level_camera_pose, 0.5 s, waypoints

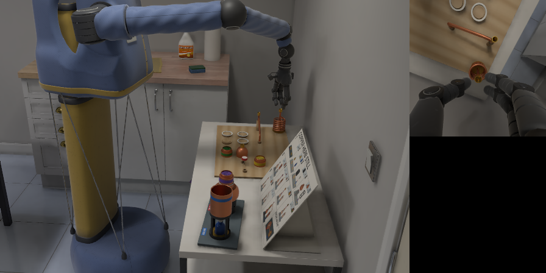R 393 832 2125, 0 100 0, -28 0 96, 27, tips 0 -26 177, 15 24 178, -15 24 178. Base. Camera 994, 1 43 90, 100 -2 0
R598708781500600500472500596027t500500500i500500500m500500500 B500500500

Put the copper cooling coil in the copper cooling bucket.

R599715781500600500472500596027i500500501
